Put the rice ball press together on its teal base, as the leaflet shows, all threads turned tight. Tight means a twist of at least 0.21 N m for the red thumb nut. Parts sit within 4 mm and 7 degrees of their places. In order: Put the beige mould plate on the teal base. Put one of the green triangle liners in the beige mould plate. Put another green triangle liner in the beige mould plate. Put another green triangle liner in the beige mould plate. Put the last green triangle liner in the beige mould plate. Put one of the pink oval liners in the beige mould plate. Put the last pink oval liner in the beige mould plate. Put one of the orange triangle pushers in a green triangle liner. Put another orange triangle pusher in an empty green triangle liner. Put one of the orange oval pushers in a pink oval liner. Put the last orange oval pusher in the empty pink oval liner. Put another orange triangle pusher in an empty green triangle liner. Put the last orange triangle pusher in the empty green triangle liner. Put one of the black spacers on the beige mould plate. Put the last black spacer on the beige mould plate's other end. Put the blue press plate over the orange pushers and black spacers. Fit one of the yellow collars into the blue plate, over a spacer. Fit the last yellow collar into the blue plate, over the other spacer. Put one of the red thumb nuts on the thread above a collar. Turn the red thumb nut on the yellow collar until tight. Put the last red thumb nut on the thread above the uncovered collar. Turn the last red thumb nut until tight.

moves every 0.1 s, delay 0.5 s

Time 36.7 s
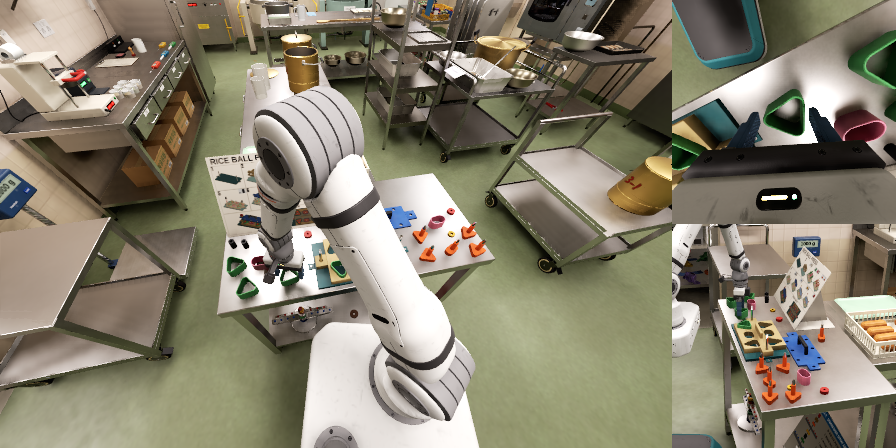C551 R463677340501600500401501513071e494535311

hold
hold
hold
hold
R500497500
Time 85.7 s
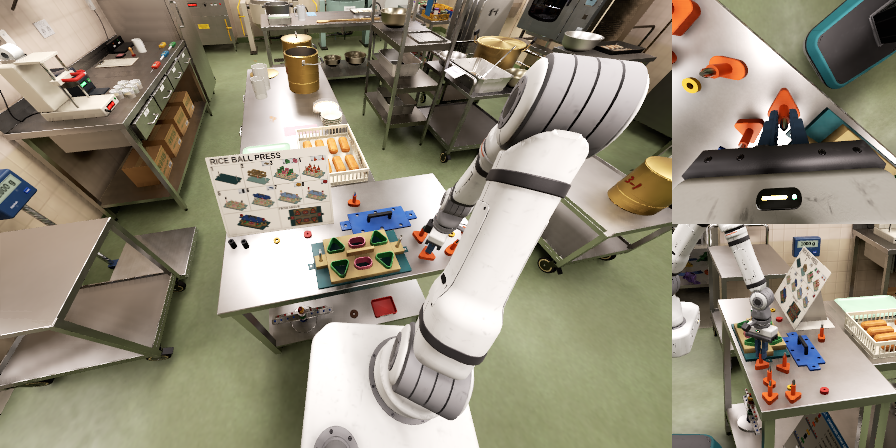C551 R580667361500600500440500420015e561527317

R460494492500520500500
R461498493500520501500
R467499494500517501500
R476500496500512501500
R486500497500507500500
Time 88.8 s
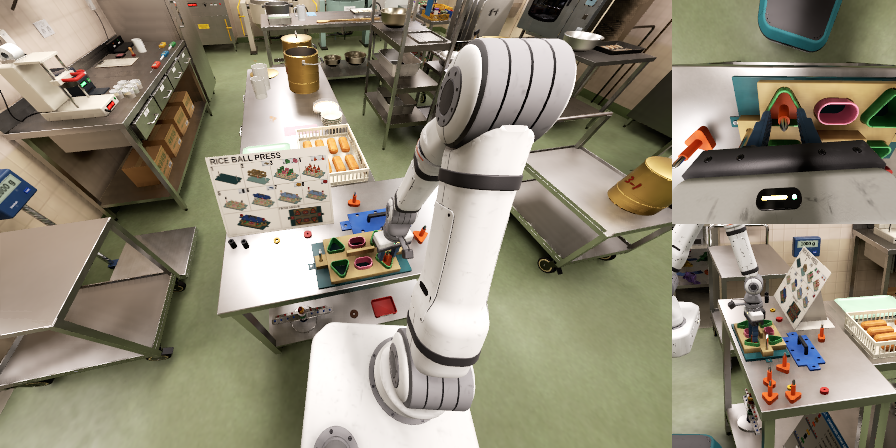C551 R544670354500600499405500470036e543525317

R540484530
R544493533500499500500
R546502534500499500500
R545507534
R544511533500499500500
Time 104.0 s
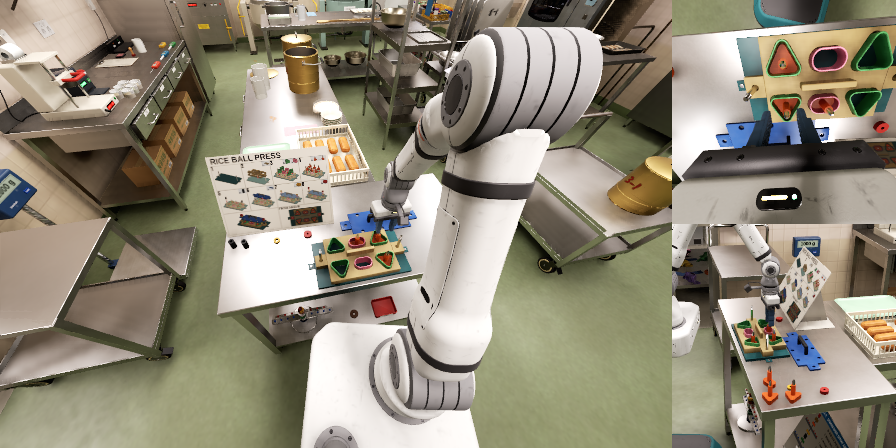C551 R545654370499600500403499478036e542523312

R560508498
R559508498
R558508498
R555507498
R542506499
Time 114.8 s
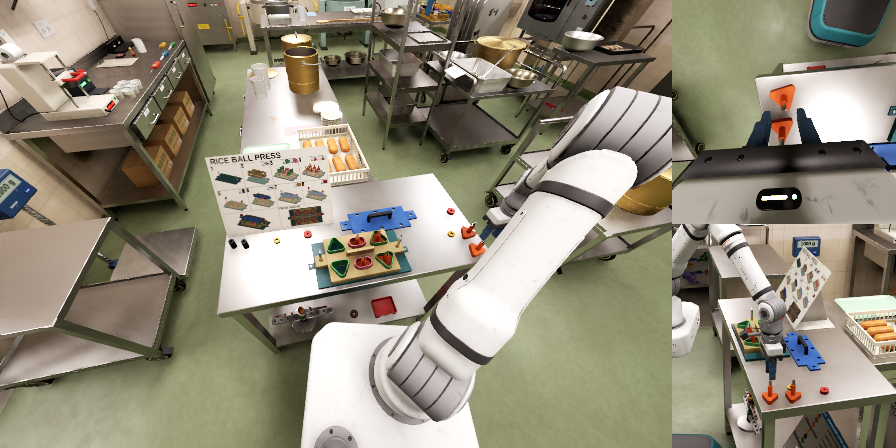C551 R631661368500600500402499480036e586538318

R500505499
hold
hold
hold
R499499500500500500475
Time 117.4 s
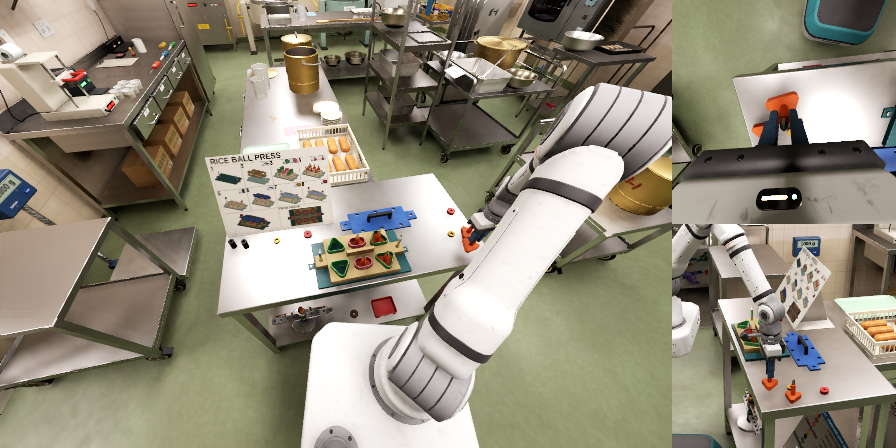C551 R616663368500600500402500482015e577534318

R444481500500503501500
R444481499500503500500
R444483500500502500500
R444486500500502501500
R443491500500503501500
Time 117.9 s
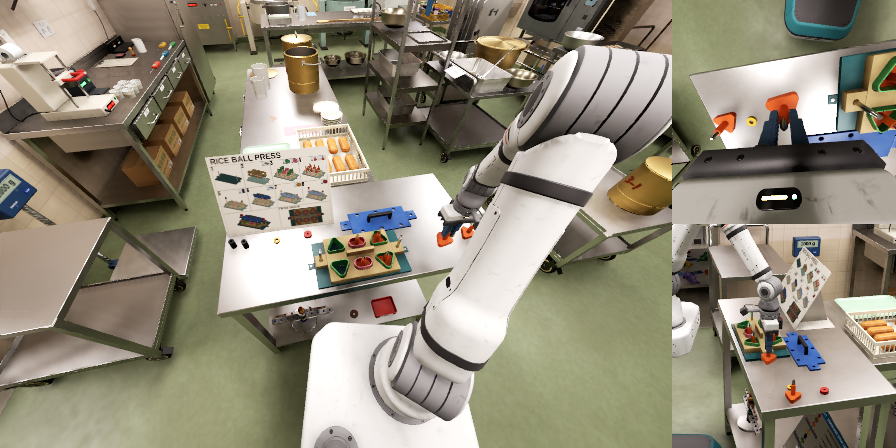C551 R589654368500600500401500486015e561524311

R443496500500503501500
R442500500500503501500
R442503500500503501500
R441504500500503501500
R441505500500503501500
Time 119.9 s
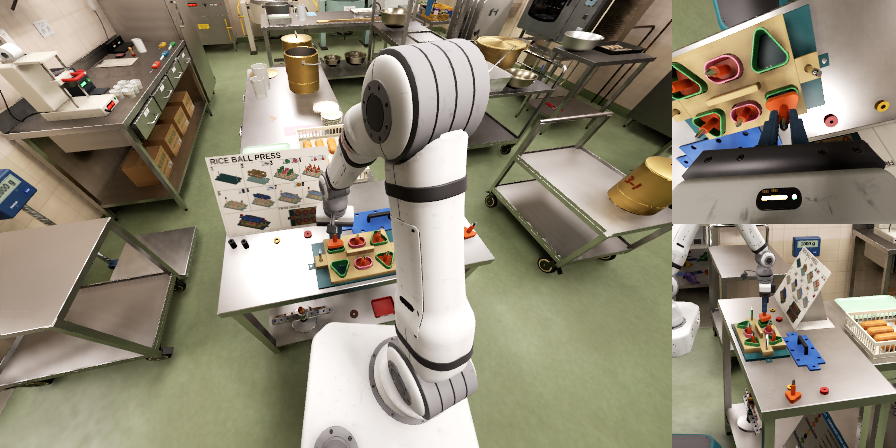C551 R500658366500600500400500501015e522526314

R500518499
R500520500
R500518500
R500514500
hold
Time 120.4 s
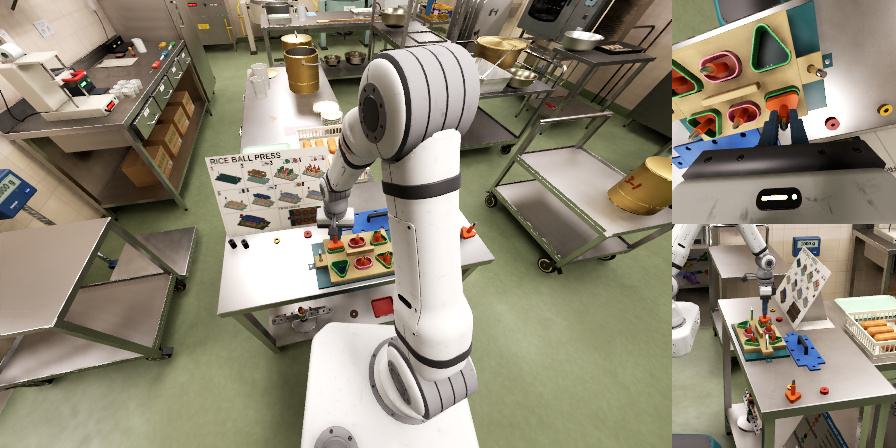C551 R501663367500600499400500498015e521528317

R500502500
hold
hold
R500501500500500500521
R500500500
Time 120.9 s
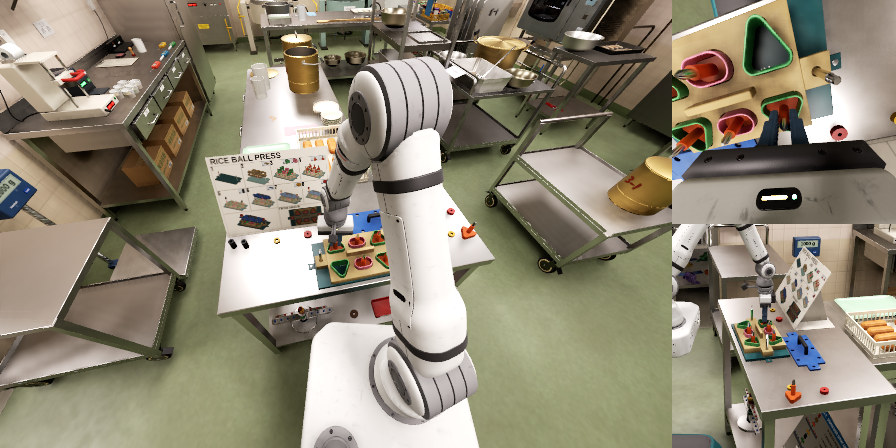C551 R501670367500600500400500498015e519531323

hold
R500498500
R500493500
R501487500
R505475500
R511467501
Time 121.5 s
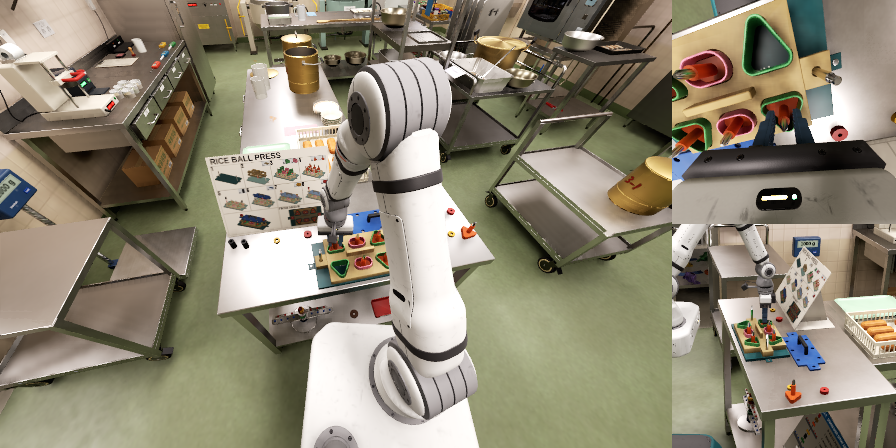C551 R501670367500600499400500498034e519531323

R524467504
R537476506
R549488507500501500500
R555496508
R558500509500501499500
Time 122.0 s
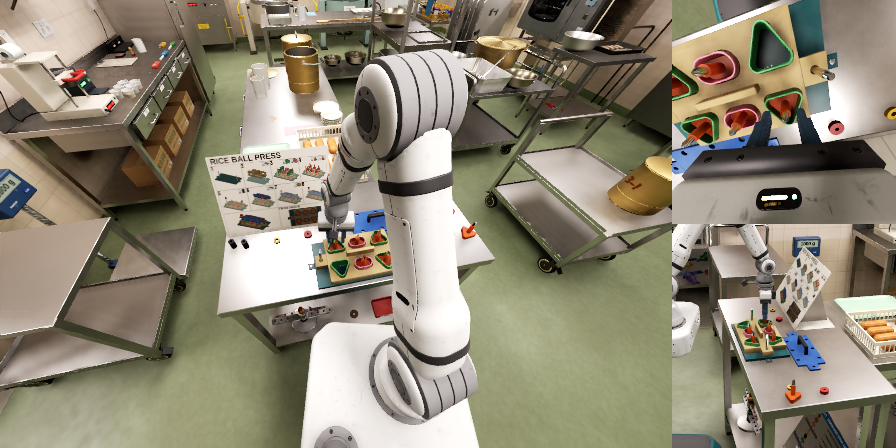C551 R502663367500600500400500498036e521529319

R558500510500501499500
R558500509
R558500509
R558501509500501499500
R558502510
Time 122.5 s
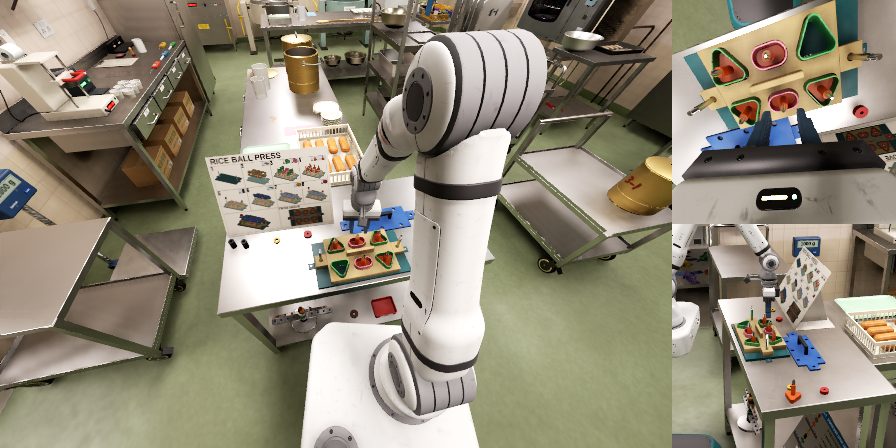C551 R525655371499600500400499499036e535523313

R559502510500501499500
R559502509500501500500
R558502509
R558502509500501499500
R558503509500501499500
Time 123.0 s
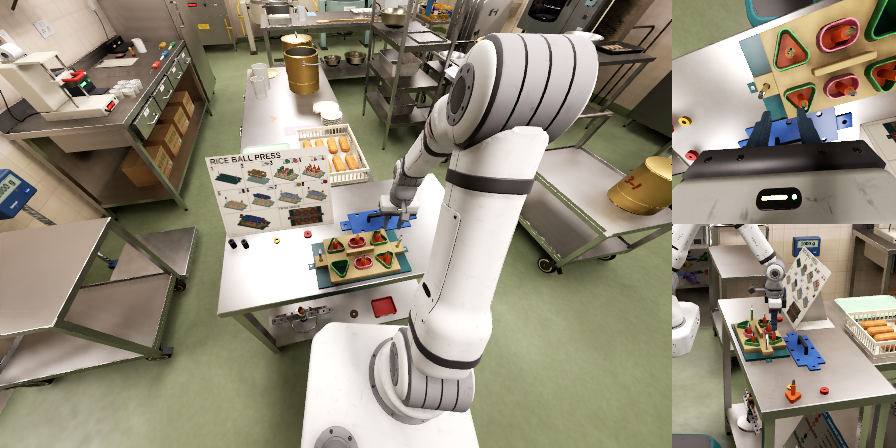C551 R554655376499600499400499501036e547525316

R558503509500501499500
R557502509
R557502509500501499500
R557502509
R558502509500501500500
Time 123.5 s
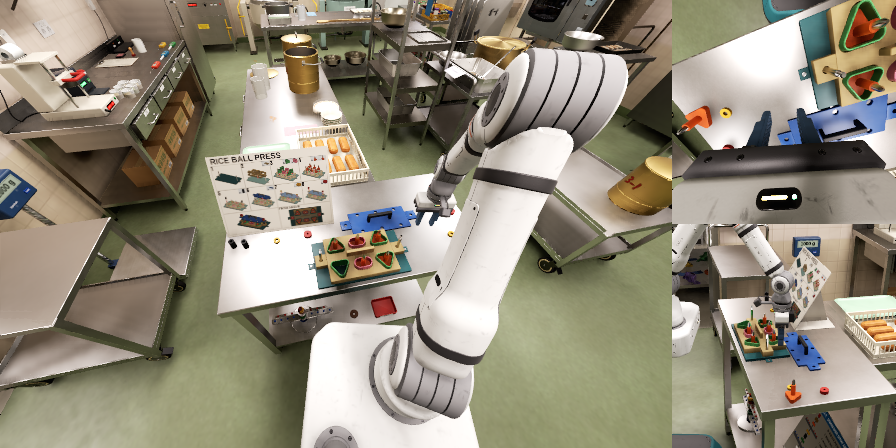C551 R583657380499600499400499503036e561530321

R556503509500501500500
R551504508
R539504506500501499500
R526503503
R512501501
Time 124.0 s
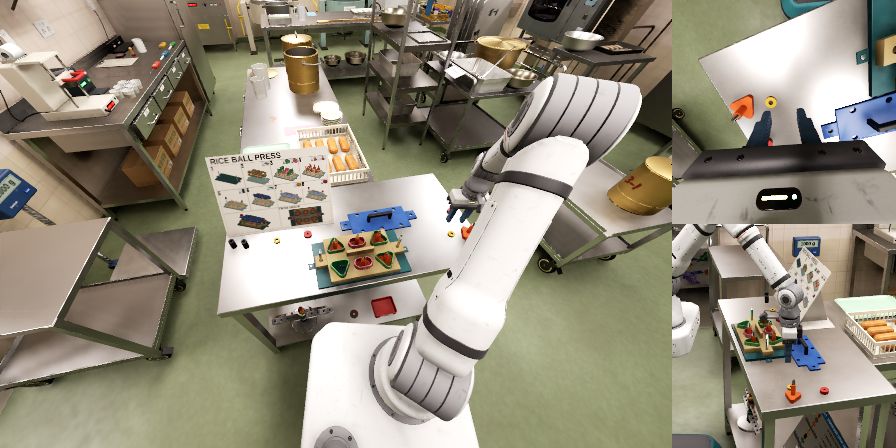C551 R612658385499600499400499504036e576538325

R504500500
hold
hold
R499507500
R499516500
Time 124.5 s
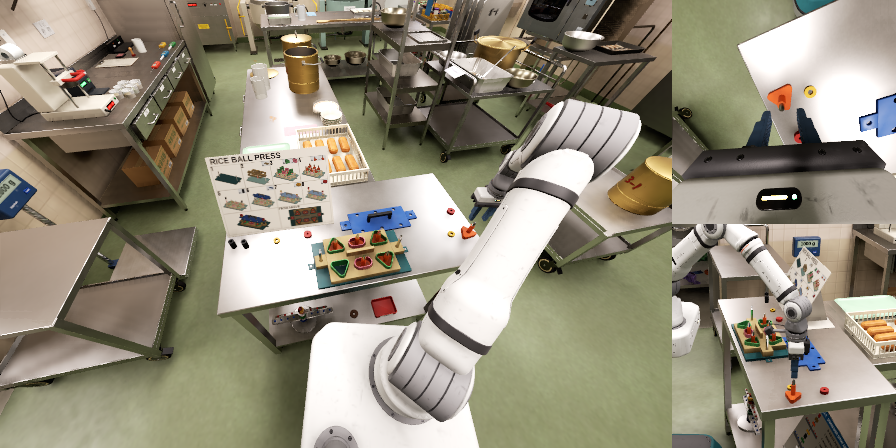C551 R629660388499600499400499505036e585545327

R499527500
R500532501
R500527500
R500518500
hold
hold
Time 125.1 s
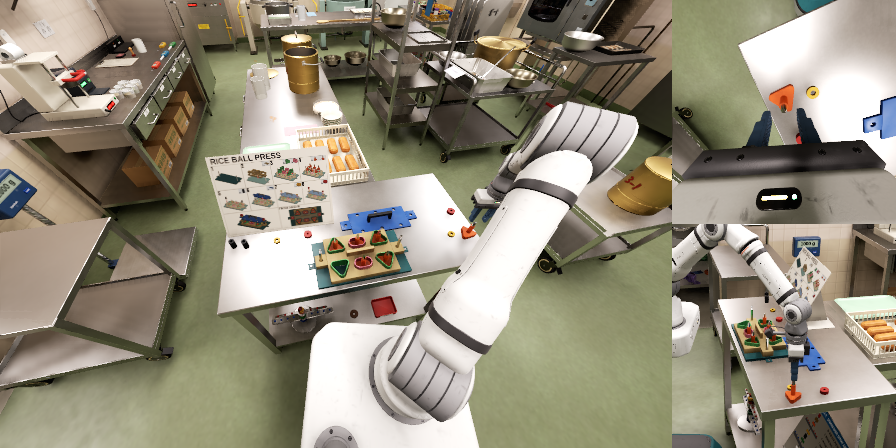C551 R629664388499600499400499505036e587548329

R500500500
hold
hold
R500499500501500500475
hold
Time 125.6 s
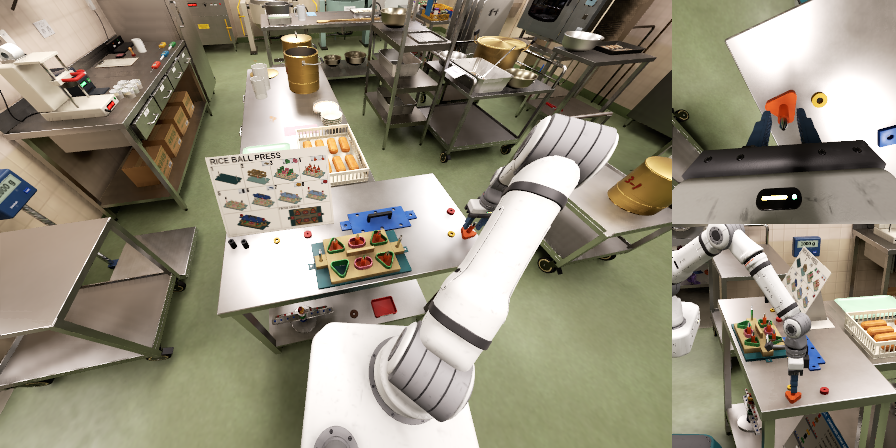C551 R629673388499600499400499505036e589552332

hold
hold
hold
hold
hold
hold
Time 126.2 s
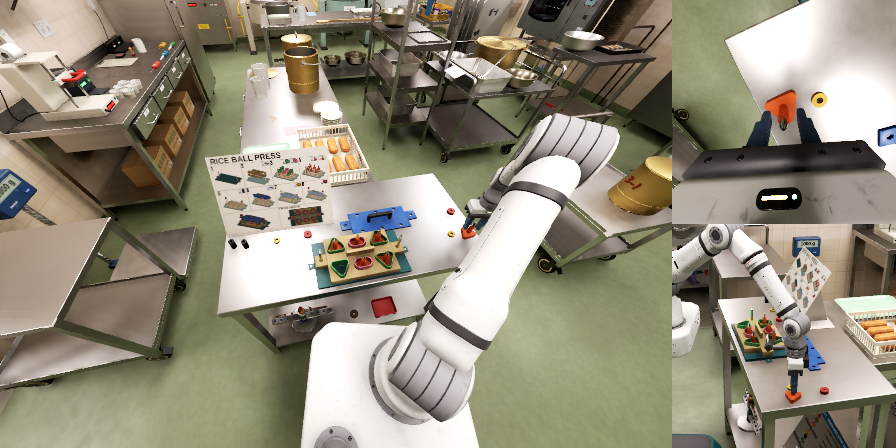C551 R629673388499600500400499505032e589552332

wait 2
R499498499
R498493499
R492486497500498500500
R482480494500496500500
R468478489500493500500
R457478485500491500500
R450480484499490500500
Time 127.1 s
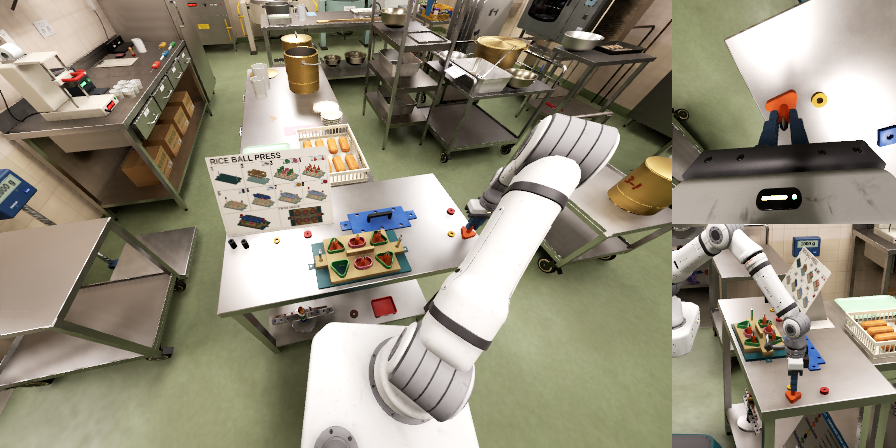C551 R629673388499600500400499505015e588551331

R447481483499489500500
R447482483500489500500
R447481482500489501500
R447481482500489501500
R447481482499488501500
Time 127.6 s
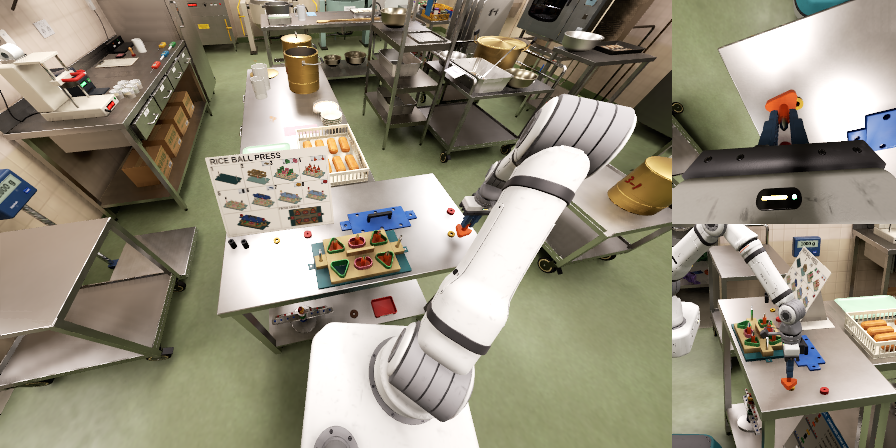C551 R615663383500600500400500495015e577539325

R447482482500488500500
R447481483500489500500
R447483483500489501500
R446486483499489501500
R446491482499488501500
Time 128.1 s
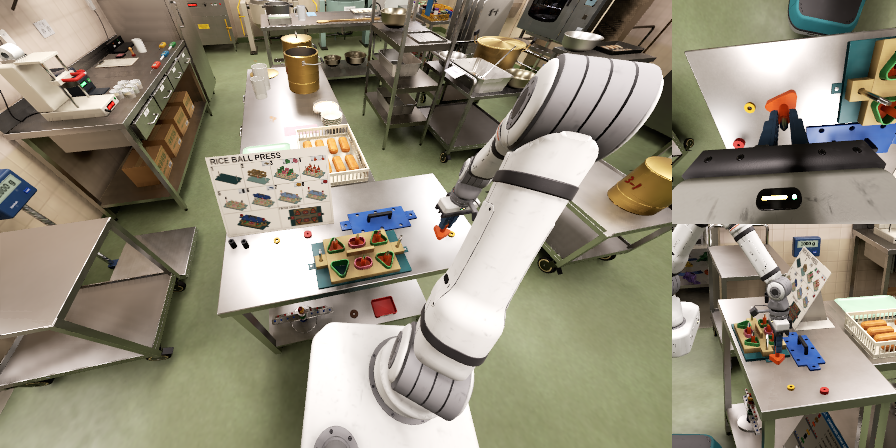C551 R589654374500600500403500476015e561526315

R445495482500488500500
R445500482500488500500
R444503483500489501500
R444504483500488501500
R444504483500488501500
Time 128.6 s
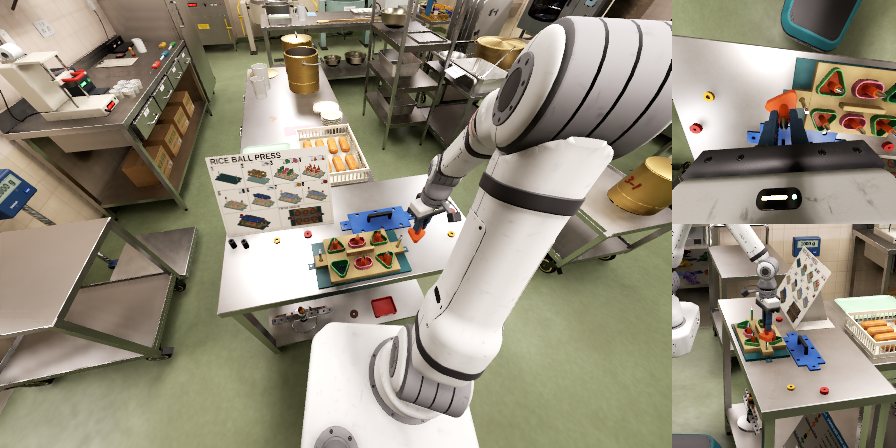C551 R562646365500600500410500457015e548519302

R445506482500488501500
R446510483499489501500
R449517484499490501500
R453523486500490500500
R462524488500492500500
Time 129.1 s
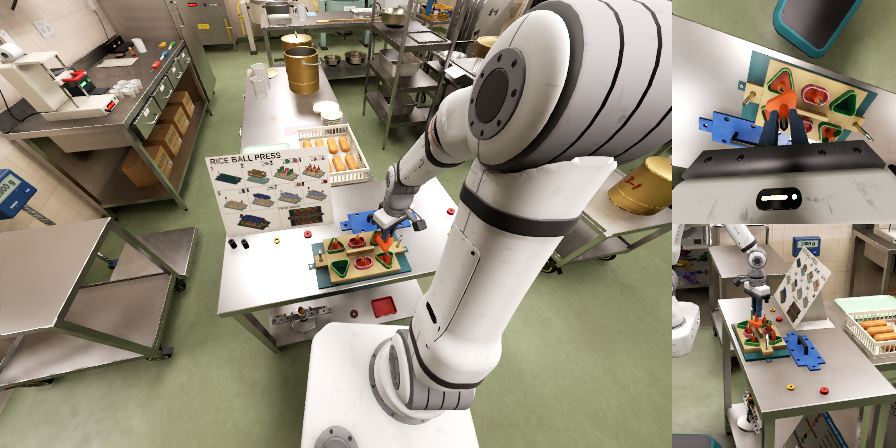C551 R538646357500600500419500441015e540516296

R473519492500494501500
R484512496
hold
hold
hold
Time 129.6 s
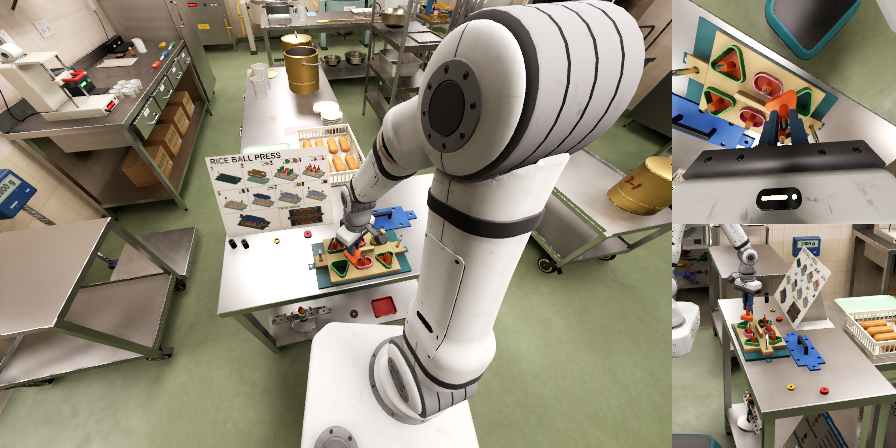C551 R512653348501600500432500427015e530518298

R500504501
R500508501
R500513501
R500515500
R500518500
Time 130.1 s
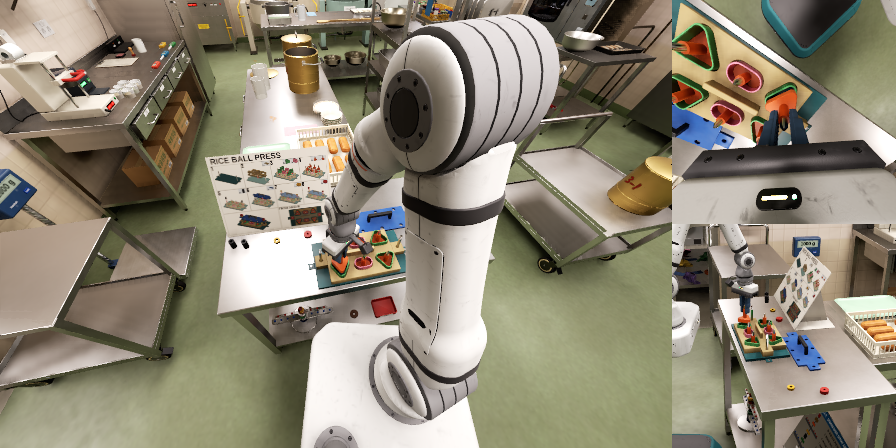C551 R505658346500600500436500424015e525520302

R500520500
R501518500
R501513500
R500507500
hold
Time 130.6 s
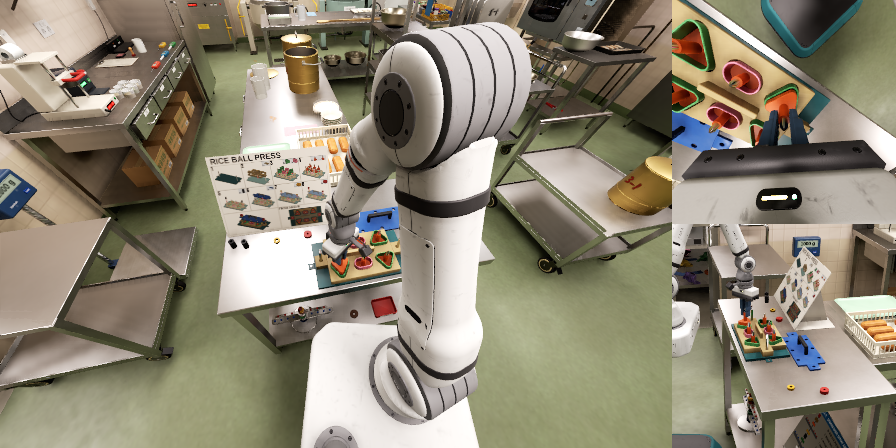C551 R505664346500600499435500424015e523523308

hold
R500501500500500500525
hold
hold
R500498500
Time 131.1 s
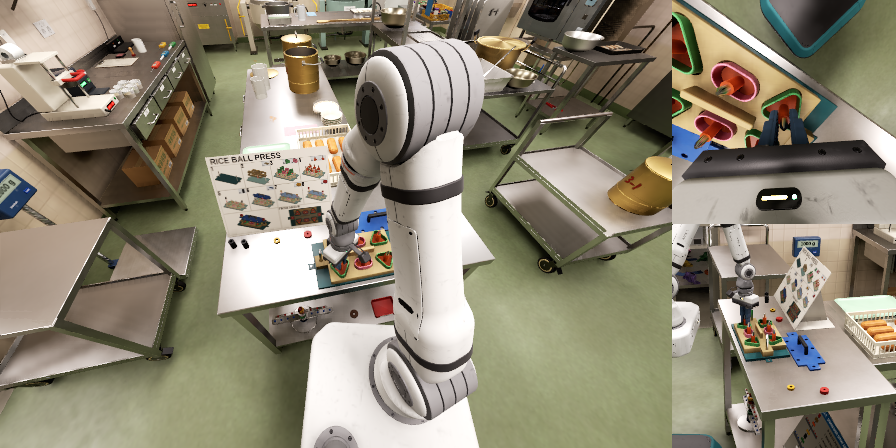C551 R505670346500600500435500424015e521525313

R499493500
R497487501
R489477503
R479470506
R464471511
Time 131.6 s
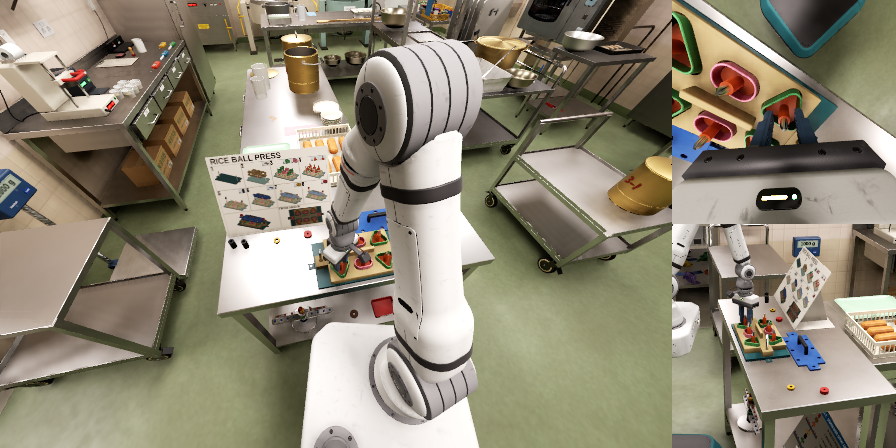C551 R505670346500600500435500424034e521526313

R452478514
R444488517
R442496517
R443505517
R442510518
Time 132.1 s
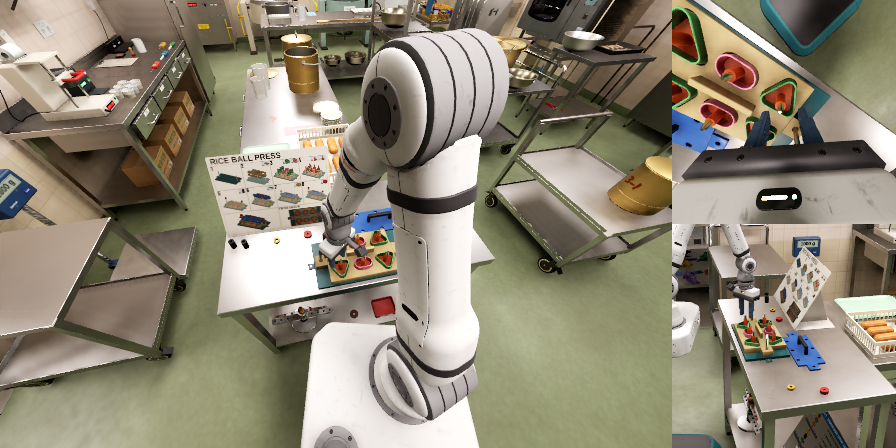C551 R501662347500600500435500424040e522522307

R442513518
R442513517
R443513517
R443513517
R443513518
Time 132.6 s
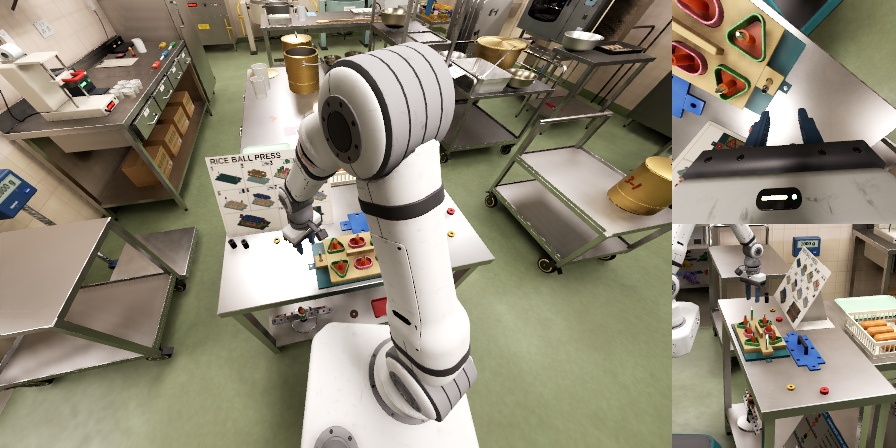C551 R472658356501600500435500424040e507528310

R443513518
R444512517
R447512516500501500500
R459509512
R473506509
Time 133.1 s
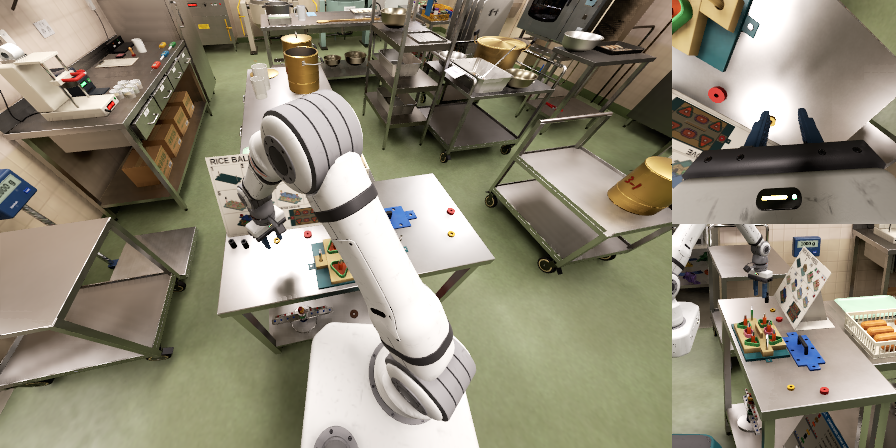C551 R443664364501600499435500424040e490543318

R488502504
hold
R500500500
hold
hold
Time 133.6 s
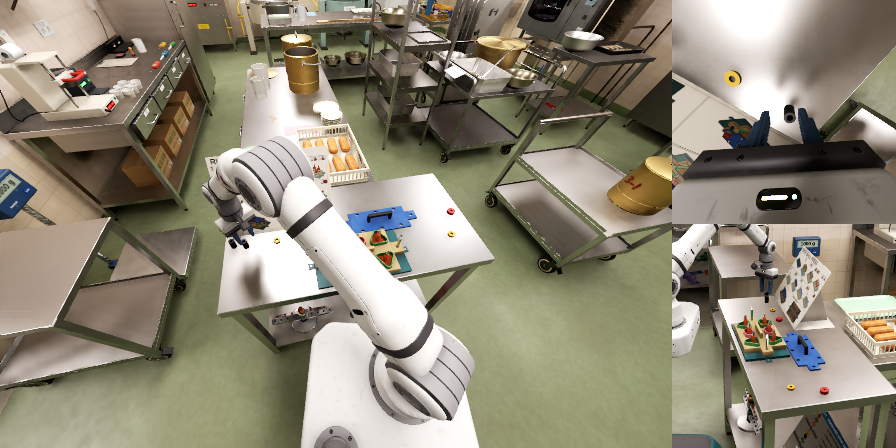C551 R419670371501600499435500424040e477559323

R500505500
R501511500
R501519499
R501523500
R500519500
R500512500
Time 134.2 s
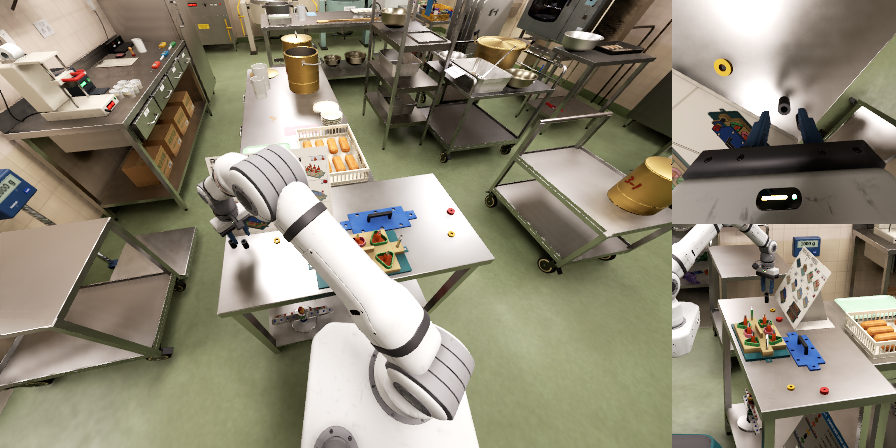C551 R416671372501600499435500424040e476560323

R500505499
hold
hold
hold
R500499500500500501477
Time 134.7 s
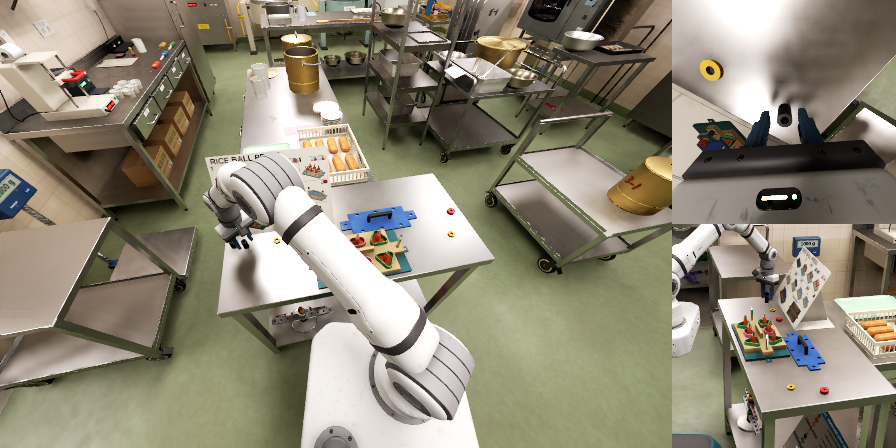C551 R417679372501600499435500424040e474564325

hold
hold
hold
hold
R500500500
hold
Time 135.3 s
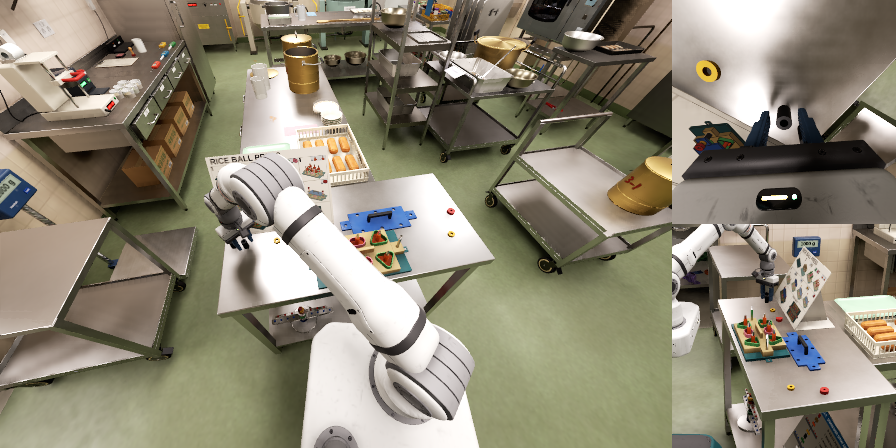C551 R416680372500600499435500424039e474565325

hold
R500498500
R501493500
R508487498500502500500
R519481495500505500500
R532478491500508500500
R542478488500511500500
R550480486500513500500
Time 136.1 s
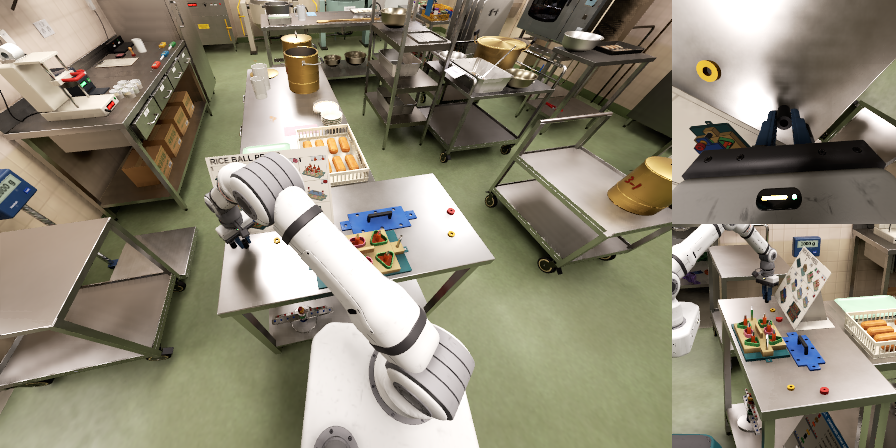C551 R417679372500600499435500424020e474564325

R553482486500514499500
R553482485500513499500
R553482485499513499500
R553482485499514500500
R553482486500514500500
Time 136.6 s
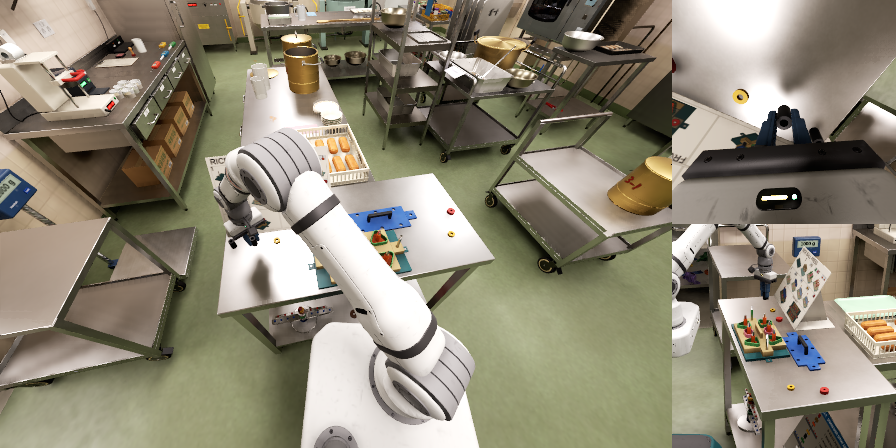C551 R433669368500600500424500435020e485549321

R552482486500514500500
R552482486500514499500
R552483486499513499500
R550485486500513499500
R542489488500511500500
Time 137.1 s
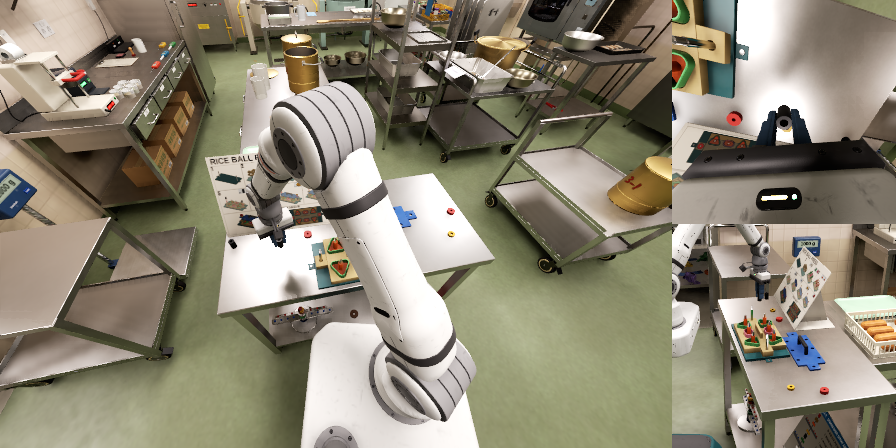C551 R457661361500600499412499452020e498535315

R530493492500508500500
R518497496
R507499499500502499500
hold
R499500500
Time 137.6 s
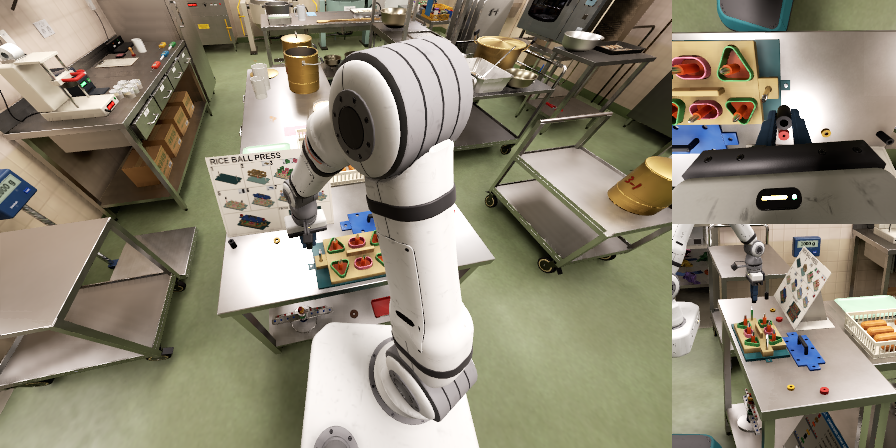C551 R484653354499600500403499475020e517522304

hold
hold
R500502500
R500505499
R500508499
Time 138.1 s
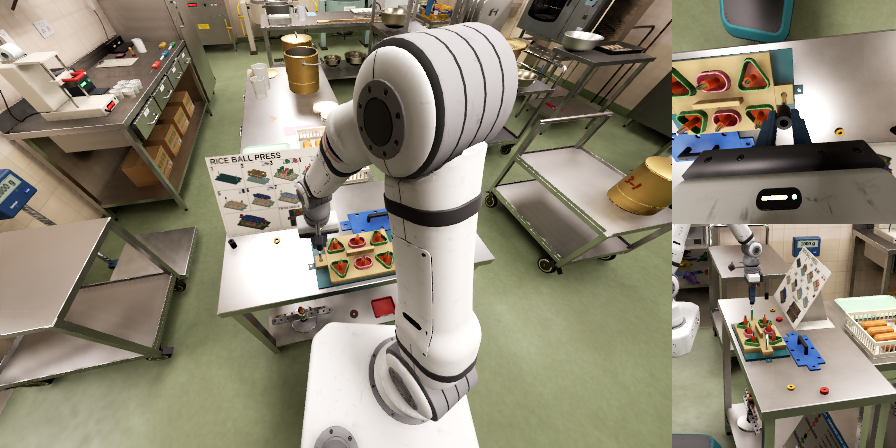C551 R488652353500600500402500479020e520521303

R500509500
R500508500
R500506500
hold
hold
R500500500
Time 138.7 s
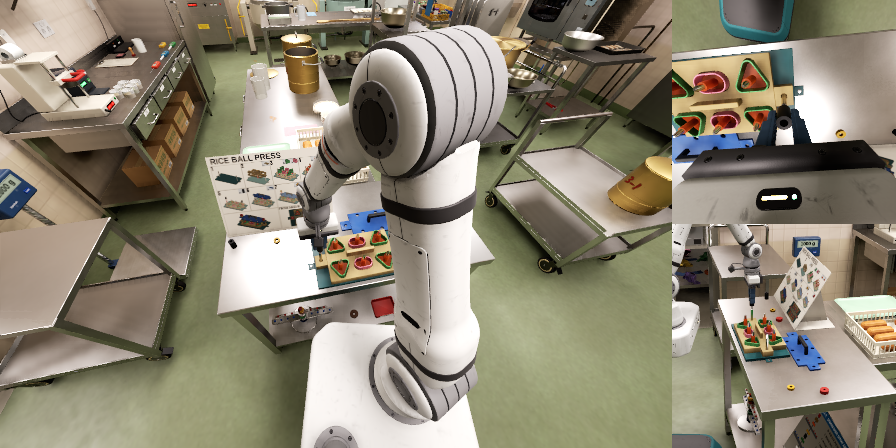C551 R488655353500600500402500479020e519522304

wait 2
R500510500
R500522500
R500532500499500500500
R500534500
R500528500
R500519500
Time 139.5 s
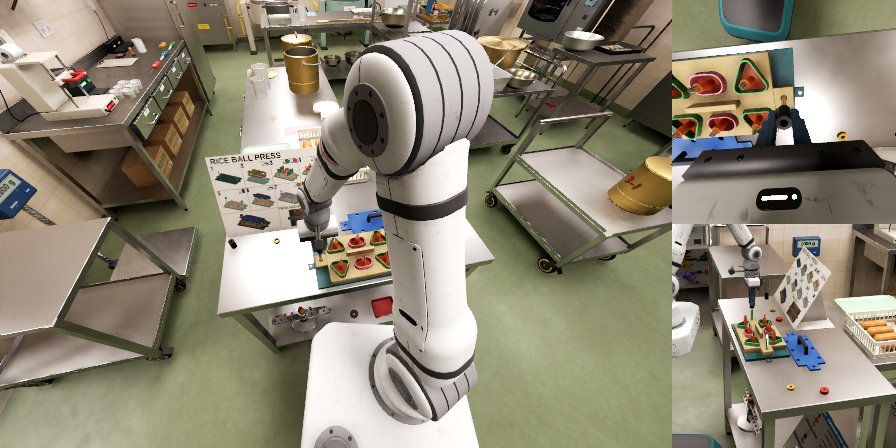C551 R488656353500600500402500479020e518523306

R500508500
hold
hold
R500501500500500500521
hold
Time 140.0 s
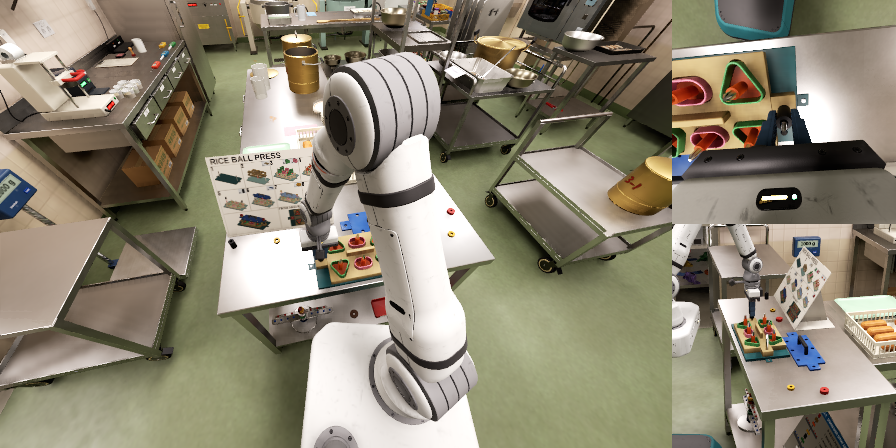C551 R488670353500600499402500479020e512529315

hold
hold
hold
hold
R500499500
